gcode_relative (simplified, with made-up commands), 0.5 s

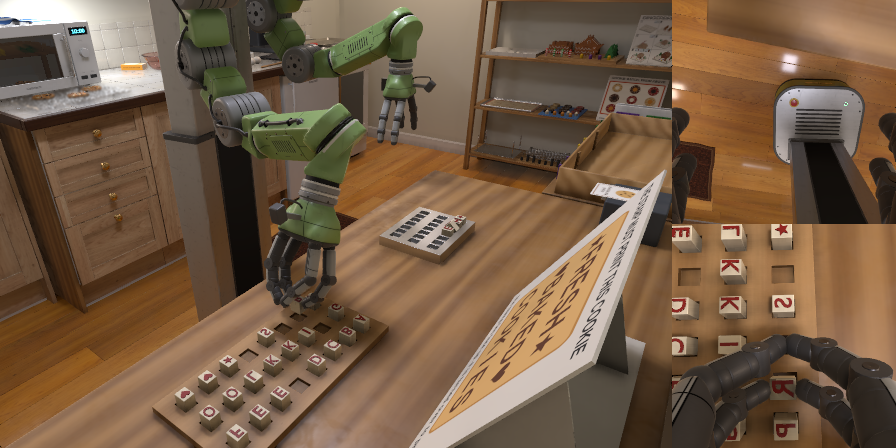R 431 -487 57, -7 -46 -88, -99 16 0, 0, tips 18 -4 146, 18 8 147, -18 15 146, -18 -17 146. L 343 181 127, 0 0 -100, 0 -100 0, 126, tips 18 74 147, 18 -74 147, -18 -74 147, -18 74 147. Base. Camera 773 -978 486, -42 78 -46, 89 46 -2

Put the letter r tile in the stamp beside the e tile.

T1 G91 G1 X0.5 Y1.4 Z7.9
T1 M100 (thumb) 0.0 -1.0 0.9
T1 M100 (index) 0.0 1.6 0.3
